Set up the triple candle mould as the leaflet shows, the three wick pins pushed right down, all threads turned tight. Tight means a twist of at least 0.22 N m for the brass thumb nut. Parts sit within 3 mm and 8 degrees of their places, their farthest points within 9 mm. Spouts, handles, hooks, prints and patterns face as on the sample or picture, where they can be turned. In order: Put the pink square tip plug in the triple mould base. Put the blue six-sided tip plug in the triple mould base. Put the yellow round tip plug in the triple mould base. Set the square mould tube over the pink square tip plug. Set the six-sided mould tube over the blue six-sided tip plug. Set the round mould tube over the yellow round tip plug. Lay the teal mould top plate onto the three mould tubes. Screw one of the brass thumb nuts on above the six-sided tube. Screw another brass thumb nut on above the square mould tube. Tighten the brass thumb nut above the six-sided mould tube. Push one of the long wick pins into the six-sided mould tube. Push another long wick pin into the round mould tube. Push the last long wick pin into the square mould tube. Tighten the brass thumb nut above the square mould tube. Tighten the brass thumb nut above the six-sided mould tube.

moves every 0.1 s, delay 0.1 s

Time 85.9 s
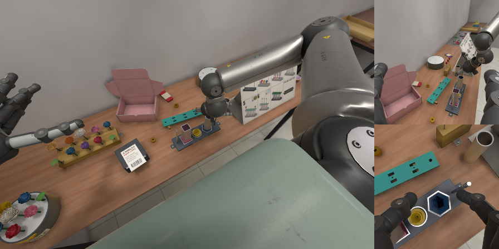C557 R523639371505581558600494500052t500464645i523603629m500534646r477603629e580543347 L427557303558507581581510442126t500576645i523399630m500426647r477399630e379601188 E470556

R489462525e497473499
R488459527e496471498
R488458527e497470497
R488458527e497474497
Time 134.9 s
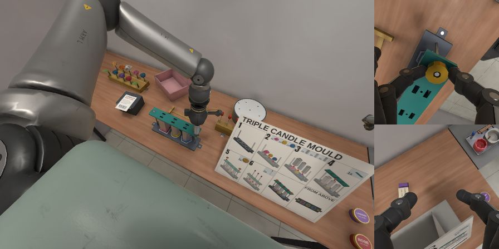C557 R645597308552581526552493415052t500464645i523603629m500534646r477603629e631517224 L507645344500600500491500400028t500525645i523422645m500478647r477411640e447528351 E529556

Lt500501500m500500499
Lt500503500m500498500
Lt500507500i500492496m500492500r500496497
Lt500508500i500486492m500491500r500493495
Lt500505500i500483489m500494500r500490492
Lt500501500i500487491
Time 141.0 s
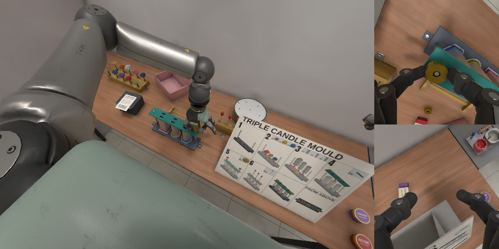C557 R645597308553581526552493415052t500464645i523603629m500534646r477603629e631517224 L507645344500600500402500521023t500522644i523417643m500480646r477412640e441540352 E529556

L500498498500555500500i500504502r500503502e505491500
L500499498501555500500
L500499498500555500500
L500498498500556500500e507489499
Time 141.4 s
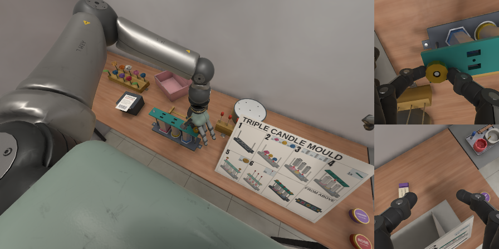C557 R645597308553581526552493415052t500464645i523603629m500534646r477603629e631517224 L507646344500600500449500586023t500522644i523421645m500481646r477414642e443537352 E529556

L500498498500555499500
L500498498500555499500
L500498498500555500500e507490499
L500499498501555500500
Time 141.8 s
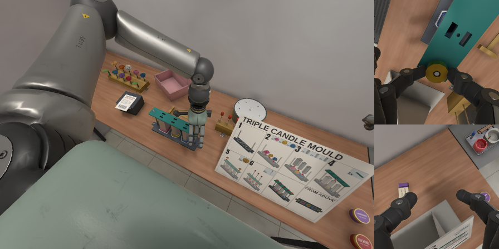C557 R645597308552581526552493415052t500464645i523603629m500534646r477603629e631517224 L507645344500600500529500596023t500522644i523422645m500480646r477415643e445532351 E529556

L500499498501555499500
L500498498500555499500e501499500
L500498499500555500500
L500499499500556500500
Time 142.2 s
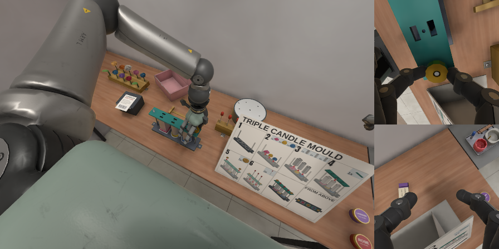C557 R645597308553581526552493415052t500464645i523603629m500534646r477603629e631517224 L507646344500600500590500544023t500521644i523422645m500480646r477415643e446531351 E529556

L500498499500555499500e500502500
L500498499500555499500
L500499499501555499500e500501500
L500498499501555499500e501502500
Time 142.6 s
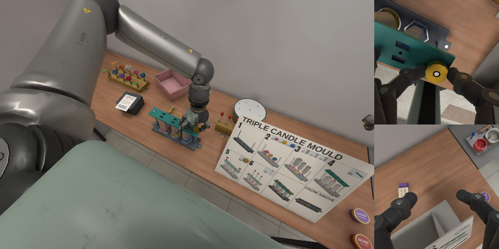C557 R645597308552581526552493415052t500464645i523603629m500534646r477603629e631517224 L507645344499600500593501465023t500521644i523422645m500480646r477415643e446530351 E529556

L500498499500555499500
L500499499500555499500
L501498499500556499500
L501498499500552500500
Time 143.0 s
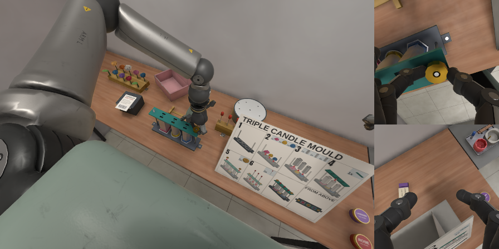C557 R645597308553581526552493415052t500464645i523603629m500534646r477603629e631517224 L507645344500600500538500407023t500521644i523422645m500480646r477415643e447528351 E529556

L501498499500532500500
L501498499500512499500
hold
hold
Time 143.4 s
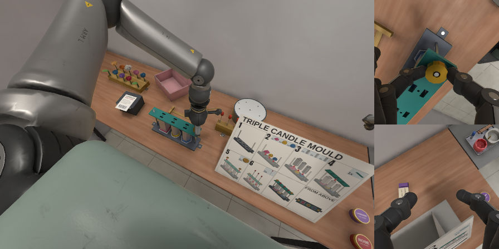C557 R645597308552581526552493415052t500464645i523603629m500534646r477603629e631517224 L507645344500600500499500400023t500521644i523422645m500480646r477415643e448527350 E529556

Lt500477490m500535482r500499499
Lt500492498m500513496r500499500
Lt500501500m500500501r500499500
Lm500499500
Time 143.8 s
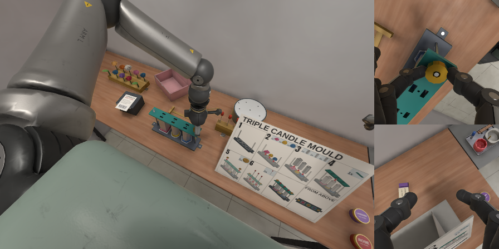C557 R645597308553581526552493415052t500464645i523603629m500534646r477603629e631517224 L507645344500600500499500400025t500522644i523422645m500479647r477414642e448527350 E529556

Lt500500499r500501501
Lt500500499m500500499
Lt500502499m500498499
Lt500507500i500492496m500493499r500495496
